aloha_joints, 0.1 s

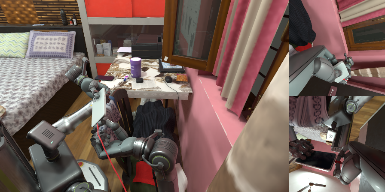R joints 84 85 92 9 77 5, 208 -331 1036, -23 80 55, -52 38 -77, 0, tips 19 47 126, 23 70 129, 7 53 75, -12 51 66, -26 49 61. L joints 120 8 94 72 -91 157, 290 -217 1042, -41 -90 13, -73 41 54, 4, tips 19 -41 148, 25 -64 149, 4 -61 150, -15 -58 144, -33 -60 130. Torso joints 28. Camera 72 -736 1400, 55 63 -55, 75 -66 0
[2.096, 0.131, 1.636, 1.262, -1.582, 2.741, 0.03, 0.019, -0.041, 0.148, 0.025, -0.064, 0.149, 0.004, -0.061, 0.150, -0.015, -0.058, 0.144, -0.033, -0.060, 0.130, 1.466, 1.479, 1.612, 0.162, 1.348, 0.090, 0.00, 0.019, 0.047, 0.126, 0.023, 0.070, 0.129, 0.007, 0.053, 0.075, -0.012, 0.051, 0.066, -0.026, 0.049, 0.061, 0.028]

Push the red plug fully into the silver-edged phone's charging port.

[2.103, 0.120, 1.634, 1.256, -1.581, 2.746, 0.00, 0.022, -0.079, 0.131, 0.023, -0.041, 0.138, 0.005, -0.051, 0.145, -0.015, -0.056, 0.143, -0.032, -0.060, 0.130, 1.510, 1.398, 1.596, 0.140, 1.378, 0.081, 0.00, 0.024, 0.064, 0.116, 0.025, 0.051, 0.118, 0.007, 0.053, 0.075, -0.012, 0.051, 0.066, -0.025, 0.049, 0.062, 0.028]
